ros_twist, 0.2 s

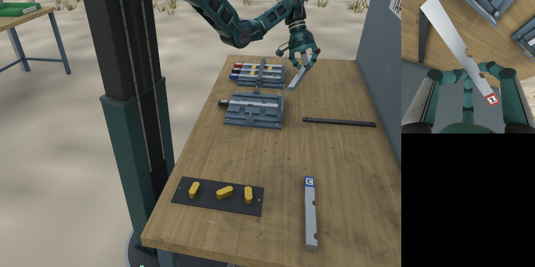R 371 452 165, 27 30 -92, -36 91 19, 17, tips 0 -10 147, 27 15 154, -9 5 148. Base. Camera 615 -738 651, -44 70 -56, 86 51 -4

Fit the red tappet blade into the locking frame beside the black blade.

twist: {linear: {x: -0.124, y: -0.057, z: 0.009}, angular: {x: -0.67, y: -0.12, z: 1.05}}
gripper: {position: 0.002}
thumb: {thumb_x: 0.000, thumb_y: 0.000, thumb_z: 0.000}
index: {index_x: 0.000, index_y: 0.000, index_z: 0.000}
middle: {middle_x: 0.000, middle_y: 0.000, middle_z: 0.000}
cmd_vel: {linear: {x: 0.000, y: 0.000}, angular: {z: 0.00}}
